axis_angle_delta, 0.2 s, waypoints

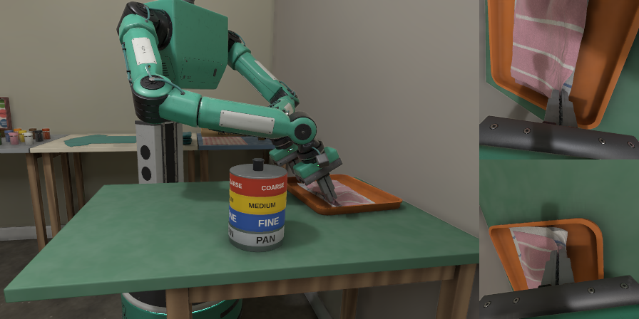R 728 -175 35, 32 35 -88, -59 -65 -47, 2. L 584 -38 36, 33 34 -88, -59 -65 -47, 2. Base. Camera 954 -960 297, -54 82 -21, 83 55 1

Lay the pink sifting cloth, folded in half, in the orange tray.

right position: -0.7 -0.7 -0.4; rotation: -0.41 0.85 0.33 0.4; gripper: 0.0
left position: -0.8 -0.7 -0.5; rotation: -0.61 0.32 0.72 0.1; gripper: 0.3
base: 0.0 0.0 0.0
